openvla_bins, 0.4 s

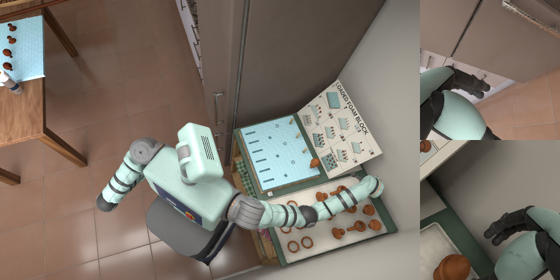R 742 214 1270, 2 42 91, 90 -41 17, 56, tips 13 5 104, 20 73 105, 5 74 105. L -332 137 1627, -11 12 99, -62 77 -16, 81, tips 13 10 103, 18 -89 104, 3 -90 105. Base. Camera 2216, -3 -42 -91

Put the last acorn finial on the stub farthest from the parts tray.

129 133 137 129 128 129 176 128 128 128 128 128 128 128 128 128 128 128 128 128 128 128 255 128 128 128 128 128 128 128 128 128 128 128 128
